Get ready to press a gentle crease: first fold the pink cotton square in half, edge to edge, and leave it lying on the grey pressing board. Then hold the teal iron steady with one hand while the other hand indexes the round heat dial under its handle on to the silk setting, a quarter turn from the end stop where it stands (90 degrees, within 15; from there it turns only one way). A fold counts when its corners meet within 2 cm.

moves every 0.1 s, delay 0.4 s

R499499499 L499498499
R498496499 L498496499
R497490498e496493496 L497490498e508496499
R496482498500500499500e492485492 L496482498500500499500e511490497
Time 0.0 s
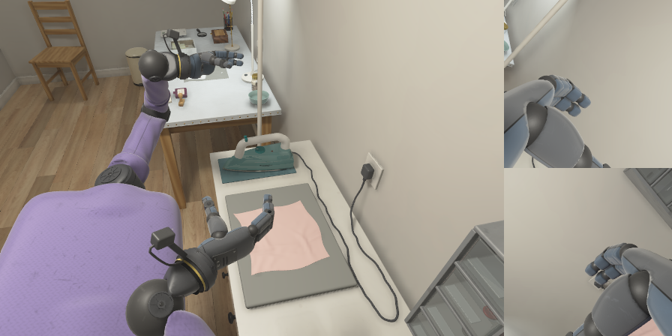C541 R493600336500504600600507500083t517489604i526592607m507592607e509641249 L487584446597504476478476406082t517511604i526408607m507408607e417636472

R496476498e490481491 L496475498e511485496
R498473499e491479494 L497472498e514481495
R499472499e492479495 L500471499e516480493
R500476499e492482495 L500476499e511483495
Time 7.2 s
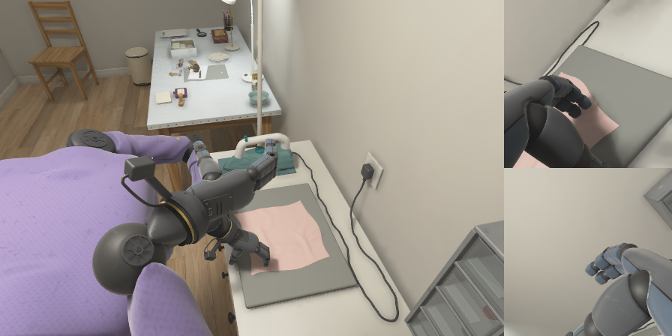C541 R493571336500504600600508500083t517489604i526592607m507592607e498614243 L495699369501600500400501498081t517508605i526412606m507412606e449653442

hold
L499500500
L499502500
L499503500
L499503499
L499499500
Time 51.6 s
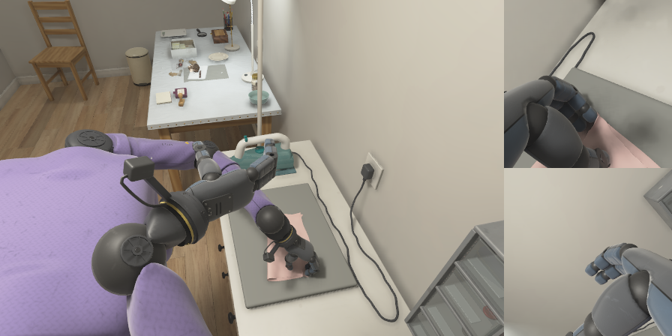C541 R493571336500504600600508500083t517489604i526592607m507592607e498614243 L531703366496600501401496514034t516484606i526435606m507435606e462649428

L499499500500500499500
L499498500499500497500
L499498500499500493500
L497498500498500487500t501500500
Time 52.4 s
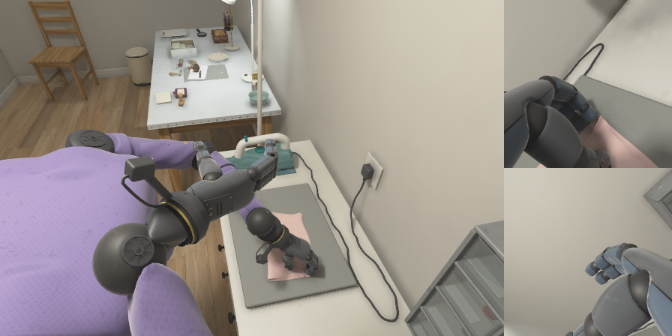C541 R493571336500504600600508500083t517489604i526592607m507592607e498614243 L531702366512599498402512514036t516486606i526434607m507434607e459651431

L506501503
L506501504500500500500
L505501504t499498500
Lt499498499
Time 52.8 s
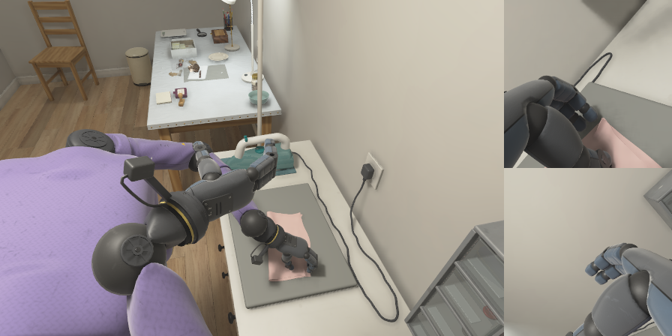C541 R493571336500504600600508500083t517489604i526592607m507592607e498614243 L532701367522597497404523514035t518486606i526435607m507435607e456653433

Lt498497499
hold
hold
hold
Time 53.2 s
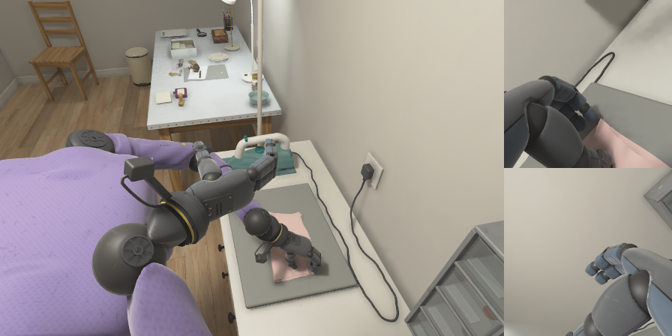C541 R493571336500504600600508500083t517489604i526592607m507592607e498614243 L534701368522597496404522514035t518486606i526435607m507435607e457653433

hold
L501496500t499501501
L502492499
L507491495
L512493492t500501500
L515496490
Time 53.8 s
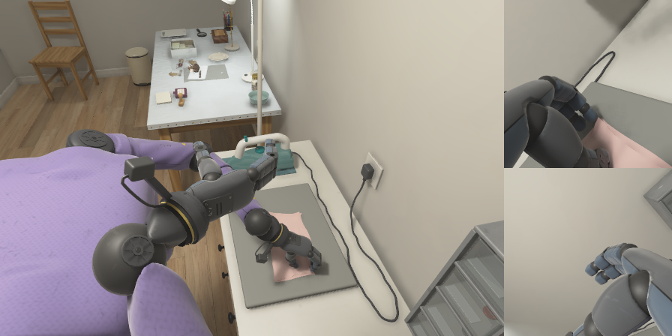C541 R493571336500504600600508500083t517489604i526592607m507592607e498614243 L534701368522597497404522514033t517483605i526435607m507435607e457653433

L515499491t501500500
L513502494e509497487
L509503498
L505504500
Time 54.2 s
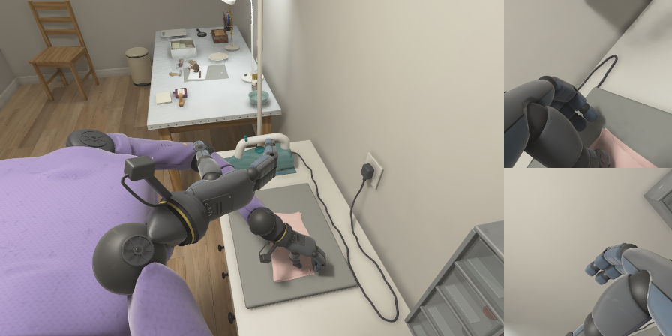C541 R493571336500504600600508500083t517489604i526592607m507592607e498614243 L538699366522597497404522514034t516485606i526435607m507435607e459652431

L502504500
L500502500
L499499500
L500494500
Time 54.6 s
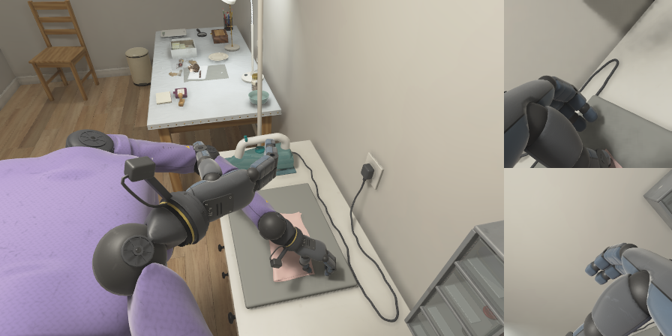C541 R493571336500504600600508500083t517489604i526592607m507592607e498614243 L544700363522597497404522514034t517485606i526435607m507435607e462651426

L501487501
L501481501
L500479502
L499485502
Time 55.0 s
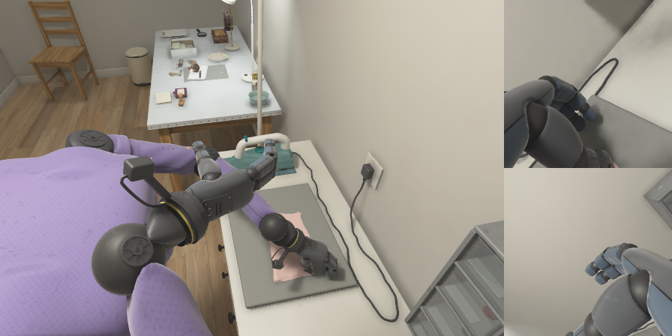C541 R493571336500504600600508500083t517489604i526592607m507592607e498614243 L544701363522597497404522514034t517485606i526435607m507435607e462651425

L499494501
hold
L499498499
L498497500500501500500t500506500i500495500m500495500
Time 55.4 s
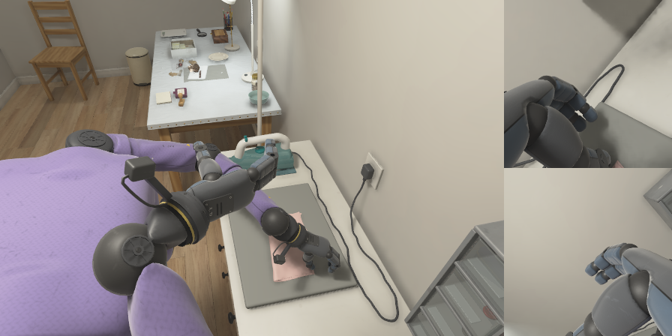C541 R493571336500504600600508500083t517489604i526592607m507592607e498614243 L545695364522597497404523514034t517485606i526435607m507435607e463648426

L497490503502504500500t500509500i500491500m500491500
L496482508505508500500t500509500
L493476515507511500500e499477518
L490474521508514500500e495473524
